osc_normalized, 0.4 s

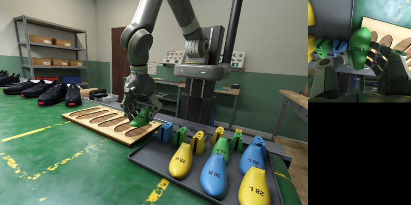R 540 -3 116, -23 -6 -97, 25 -97 0, 46, tips 0 -36 175, 30 36 178, 0 33 178, -30 28 178. Base. Camera 966 358 317, -78 -57 -26, -60 80 7

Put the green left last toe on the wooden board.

[-0.117, -0.233, -0.185, 0.002, 0.005, -0.227, 0.59, 0.000, 0.000, 0.000, 0.000, 0.000, 0.000, 0.000, 0.000, 0.000, 0.000, 0.000, 0.000, 0.000, 0.000, 0.000]
